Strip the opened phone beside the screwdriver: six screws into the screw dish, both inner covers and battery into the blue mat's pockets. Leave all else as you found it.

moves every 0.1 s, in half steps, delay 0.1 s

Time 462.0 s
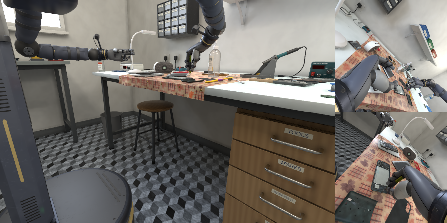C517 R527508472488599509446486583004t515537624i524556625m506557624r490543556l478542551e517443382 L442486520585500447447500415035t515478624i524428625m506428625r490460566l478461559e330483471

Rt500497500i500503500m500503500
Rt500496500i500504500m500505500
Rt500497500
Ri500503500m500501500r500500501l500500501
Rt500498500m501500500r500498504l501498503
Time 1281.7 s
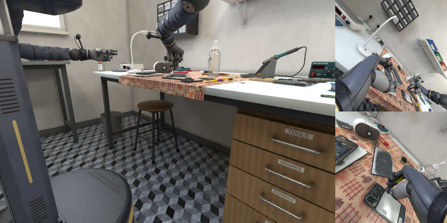C517 R507508494505599514551485584004t515537624i524556625m506556625r490543556l478541551e518453390 L415486528594500467467500406035t515478624i524428625m506428625r490460566l478461559e316483456

R500500500
hold
Rt502507498i498494498
Rt501506498i499495498r500500501l500500501
Rt501505498m500498499
R502498501i499495498r500500502
Rt501506498l501500501
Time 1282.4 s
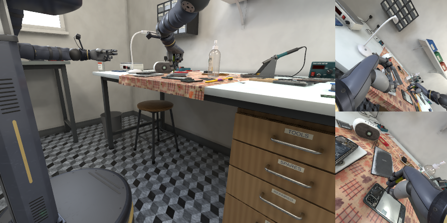C517 R507508494505599514551485585004t515537624i524556625m507556625r490543556l478541551e518453390 L415486528594500467467500406035t515478624i524428625m506428625r490460566l478461559e316483456

Rt502509497i498494498m500497499
Rt502511497i498493498m500496499r500500499l501500500
Rl500500499
hold
Rt501509497m500497498
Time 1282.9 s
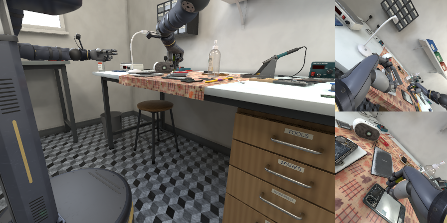C517 R507508495505599514551485585004t515537624i524556626m507556626r490543557l478541552e518453390 L415486528594500467467500406035t515478624i524428625m506428625r490460566l478461559e316483456

Rt501507498i498494498m500498499
Rt501505498i499495498m500499499
R498500499t501504499i499496499r500500501l501500501
Rt501503499r500499502l501499502
Rt501505498i499496498
hold
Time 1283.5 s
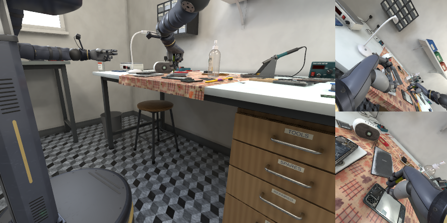C517 R507508495505599514551485585005t515536624i524556626m507556625r490542558l479541553e518453390 L415486528594500467467500406035t515478624i524428625m506428625r490460566l478461559e316483456

hold
Rt501509498i498494498m500497499
Rt501511497i498493498m500496499r500501499l500501499
Rr500501498
Rm499496498l500501498
Rt501509497r500501498
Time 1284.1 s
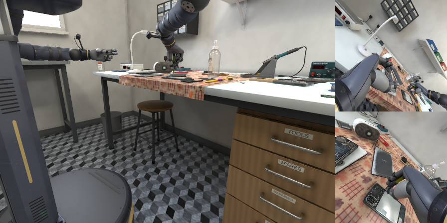C517 R507508495505599514551485585004t515537624i524556626m507556626r490542558l478541552e518453390 L415486528594500467467500406035t515478624i524428625m506428625r490460566l478461559e316483456

Rt501507498i498494498m500497499
Ri499495498m500498499
Rt501506498
Rm500498499
Rr500499501l500500501
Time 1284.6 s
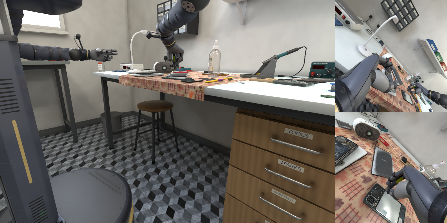C517 R507508495505599514551485585004t515537624i524556625m506556625r490543556l478541551e518453390 L415486528594500467467500406035t515478624i524428625m506428625r490460566l478461559e316483456

R501500498
Rt501508498i498495498
Rr500501499l501500500
hold
Ri499494498l500500499
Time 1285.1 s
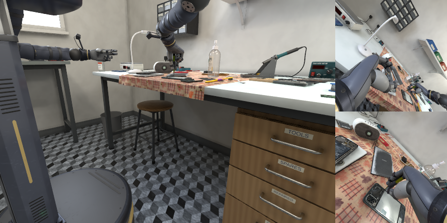C517 R507508494505599514551485585004t515537624i524557625m506556625r490543557l478541552e518453390 L415486528594500467467500406035t515478624i524428625m506428625r490460566l478461559e316483456

hold
hold
Rt501506498i498495498
Rr499499501l501500501
Rt500505498m500498499
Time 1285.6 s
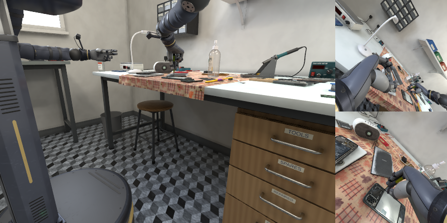C517 R507508494505599514551485585004t515537624i524557625m506556625r490543556l478541551e518453390 L415486528594500467467500406035t515478624i524428625m506428625r490460566l478461559e316483456

R499500502t500506498
Rt501508498i499494498
Rt501510497i499493498m500497499
Rt501511496m500496498r500501499l500500499
Rt501510497
Rt501508497m500497498
Ri498494498
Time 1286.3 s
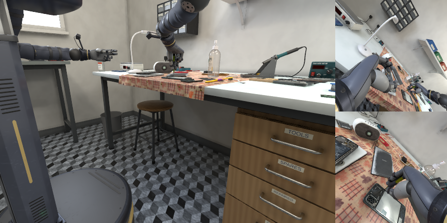C517 R507508495505599514551485585004t515537624i524556626m506556625r490543556l478541551e518453390 L415486528594500467467500406035t515478624i524428625m506428625r490460566l478461559e316483456

Rt501507498m500498499
Rt501508498m500497499
R501506498t501510497i499493497
R500516496
R500520496
Rt501510497m500496499
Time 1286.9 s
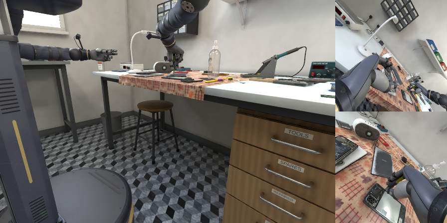C517 R507508495505599515551485584003t515537624i524556625m506556625r490543556l478541551e518453390 L414486528594500467467500406035t515478624i524428625m506428625r490460566l478461559e316483456

Rt501512496i498493497m500495498
Rt501513495i498492497
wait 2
Rt502514495m500495497
Rt502515495i497491497m500494497
hold
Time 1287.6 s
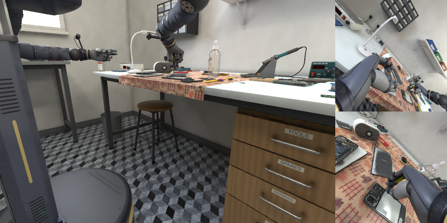C517 R507508494505599515551484584003t515538624i524555625m506556625r490543556l478541551e518453390 L414486527594500467467500406035t515478624i524428625m506428625r490460566l478461559e316483456

hold
hold
R502518497497496501500
R502520497497490501500
R502520497497486501500t501514495m500495498
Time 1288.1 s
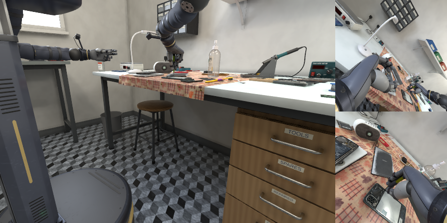C517 R507508495505599515550484585003t515538624i524556625m506556625r490543556l478541551e518453390 L414486528594500467467500406035t515478624i524428625m506428625r490460566l478461559e316483456

R502520497497482501500
R502520497497476501500
R503520495497472501500
R503520495497468501500e513474494
R503520495497466501500e516468498
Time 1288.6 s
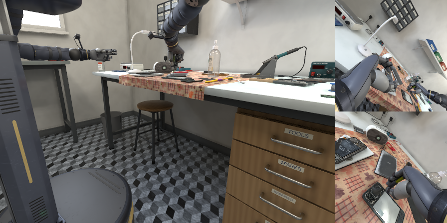C517 R507508494503599516532484593003t515538624i524556625m506555625r490543556l478541551e520449388 L414486527594500467467500406035t515478624i524428625m506428625r490460566l478461559e316483456

R504520498496464502500t501513496i498492497
R504520498496460502500
R503520495499460502500
R503522495499460502500t501513496m500496499
R505520496497462501500t501512496e505474522
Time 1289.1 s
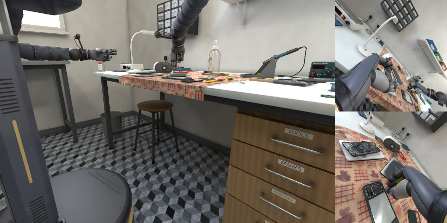C517 R507508494497599516498484599003t515538624i523556625m506555625r490543556l478541551e525438389 L414486527594500467467500406035t515478624i524428625m506428625r490460566l478461559e316483456

R504520498496464500500i499494498m500495498e496504514
R504520498497464501500t501511496i499494498m500496498
R504520498497462501500t500510497i499495498
R502520497497460501500
R501520498497460501500i499494498
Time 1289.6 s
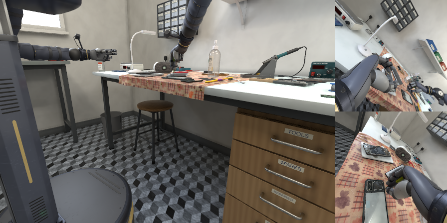C517 R508508494492599513464485592003t516538624i524557626m506555625r490543556l478541551e524437393 L414486527594500467467500406035t515478624i524428625m506428625r490460566l478461559e316483455

R501520498499464502500t499511496
R501520498499470502500
R501520498497474501500i498494498
R499520497498476499500
R499520497498480499500i498493497
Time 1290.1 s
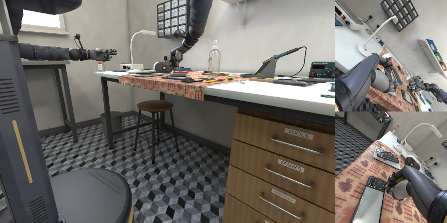C517 R508508495488599510438484577003t516538624i524556626m506555625r490543556l478541551e521442399 L414486527594500467467500406035t515478624i524428625m506428625r490460566l478461559e316483455

R501520498497486501500t500512496m500496498
R501520498497490501500t500513495
Rt500514495i498492497m500495498
Rt500516494i498491497m500494497
Rt500517494
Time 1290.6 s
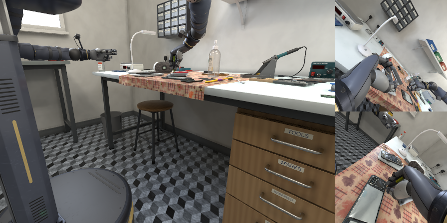C517 R508508495487599509429484569003t516538624i524556625m506555625r490543556l478541551e520443403 L414486527594500467467500406035t515478624i524428625m506428625r490460566l478461559e316483455

hold
Rt500516494
Rt500514495i498492497m499495498
Rt500506498i499496499m500498499
Rt500499500i500501500m500501500
Rt500498500i500502500m501502500
Rt500497500i500503500m500503500
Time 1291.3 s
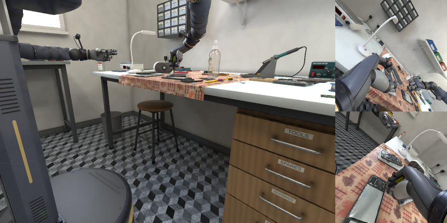C517 R508508495487599509429484569005t516537624i525557626m506556625r490543556l478541551e520443403 L414486527594500467467500406035t515478624i524428625m506428625r490460566l478461559e316483455

Rt500497500i500504500m500504500
Rt499492500i500508500m500509501r500499502l501499502
Rt499493500i499506500r500498506l501498505
Rt499495500r500499504l500499504
Rr501497504l500499502
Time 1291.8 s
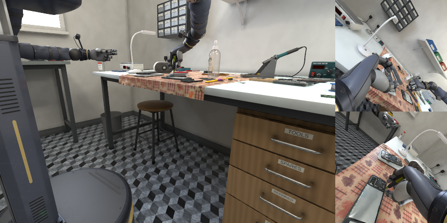C517 R508508495487599509429484569022t515529624i524565626m506565625r490541560l478540554e520443403 L414486527594500467467500406035t515478624i524428625m506428625r490460566l478461559e316483455

Rr500498504l500500502
R499518494498514499500
R499520494500534500500r500500502e514496464
R500520493499546502500r500501502l501500502
R500520493497550501500
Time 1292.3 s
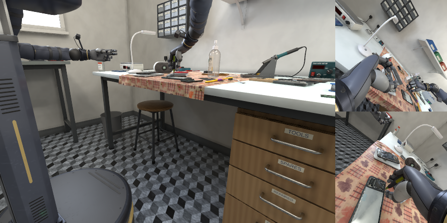C517 R508508495488599512442484580023t515528624i524566626m507566625r490539565l478540557e521442399 L414486528594500467467500406035t515478624i524428625m506428625r490460566l478461559e316483455

R499520494498552499500e518464476
R499520494498548499500l500500501
R500520493497540501500
R497520493498532503500e503490495
R494520494499530502500l500500501e496522483
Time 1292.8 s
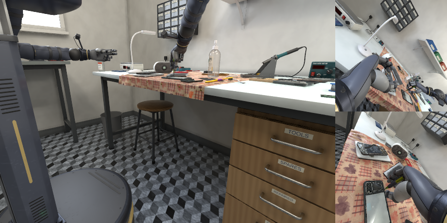C517 R508508495494599516480484597023t515528624i524566626m507566625r490540566l479539559e526432393 L414486528594500467467500406035t515478624i524428625m506428625r490460566l478461559e316483456

R496520495497532501500e490546479
R499520494496538500500e480570475
R499522494496552500500
R500520496497566501500
R499520497498574499500
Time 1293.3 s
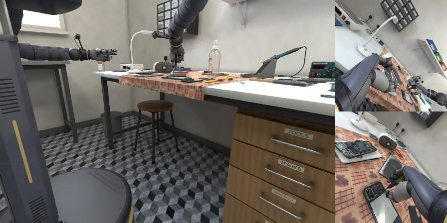C517 R507508495500599516518484597023t515528624i524566626m507566625r490540566l478539560e523444388 L414486527594500467467500406035t515478624i524428625m506428625r490460566l478461559e316483456

R500520500498580499500
R498520499499584502500e454562546
R497520501499586502500e448554562
R497520501497584501500e442548572
R497520501496582500500e439540577
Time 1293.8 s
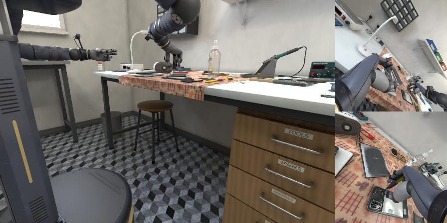C517 R507508495511599513580484557023t515528624i524566626m507566625r490540566l478539560e512460396 L414486527594500467467500406035t515478624i524428625m506428625r490460566l478461559e316483456

R498520499496570500500e444530569
R498518499497554501500e455520552
R501518498497530501500
R501518498497512501500
hold
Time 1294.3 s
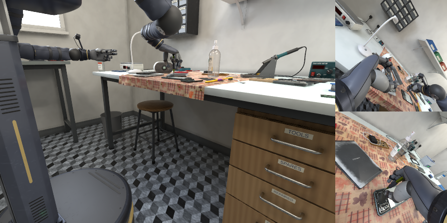C517 R507508496516599506598483514023t515528624i524566626m507566625r490540566l478539560e500466412 L414486528594500467467500406035t515478624i524428625m506428625r490460566l478461559e316483455

hold
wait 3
Rt500504500i500494500m500495500
hold
Rt500504500i500494500m500494500
Rt500504500i500494500m500494500
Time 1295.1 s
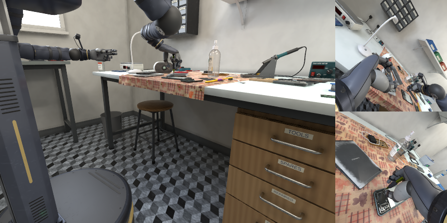C517 R506508496516599506598483513017t515530624i524562626m507562626r490540566l478539560e499466412 L414486527594500467467500406035t515478624i524428625m506428625r490460566l478461559e316483456

Rt500504500m500495500
Rt500504500m500499499
Rt500504500m500500499
Rt500502499i499496499m500496499
Rt501509496i499493497m499492497r500500498l501500498
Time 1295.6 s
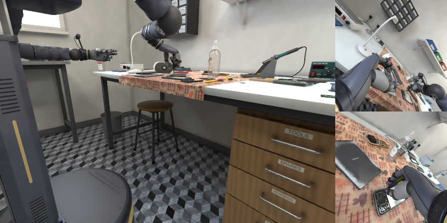C517 R507508496516599506598483513007t515535624i524557626m507559625r490540566l478539560e499466412 L414486528594500467467500406035t515478624i524428625m506428625r490460566l478461559e316483456

Rt502516494i498490496m499489496r500500497
R500518496499496502500t502518493i498490496m499489495l501500497
R500518496499492502500r500500497
R499518497496488502500r500500497l501500498
R499518497496484502500t501517494l500500498
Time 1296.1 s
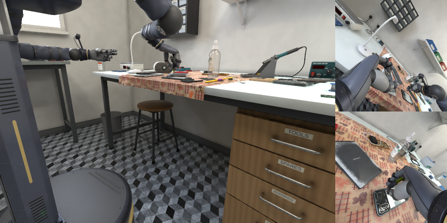C517 R507508496516598507597483517003t516537623i524554625m506556625r490540562l479540556e500466411 L414486528594500467467500406035t515478624i524428625m506428625r490460566l478461559e316483455

R500518496499480502500r500500497l500500498
R500518496499474502500
R502518494496470502500r500501497l500501498
R502518494496468502500
R502518494499464502500t501515494i498493497r500501498l500501498e527486462
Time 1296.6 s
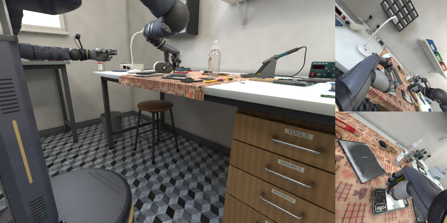C517 R506508495514599509591483539003t516537624i524553625m506556625r490540559l479540553e505465406 L414486528594500467467500406035t515478624i524428625m506428625r490460566l478461559e316483455

R502518494499462502500r500501498l500501498e529484459
R502518494499460502500t501514495m500491496e525484461
R502518494497460501500r499501499l500501499e525484461
R502518494497460501500t500515494r499501499e523482465
R502518494496460502500e522480466
